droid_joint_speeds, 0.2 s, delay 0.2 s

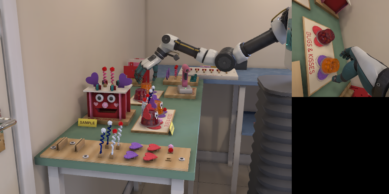R joints 51 20 60 34 -73 -61, 672 -380 83, 24 -25 -94, 72 69 0, 78, tips 15 0 125, 21 93 126, 4 93 126, -12 93 121, -28 94 107. Torso joints 360. Base. Camera 354 1205 434, 19 -94 -27, -98 -20 0

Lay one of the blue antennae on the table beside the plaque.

[0.00, 0.00, 0.00, 0.00, 0.00, 0.00, 0.20, 0.005, -0.016, 0.000, -0.007, 0.017, 0.001, 0.000, -0.069, -0.015, 0.000, -0.036, 0.000, 0.000, -0.006, 0.000, 0.000, 0.000, 0.000, 0.00]
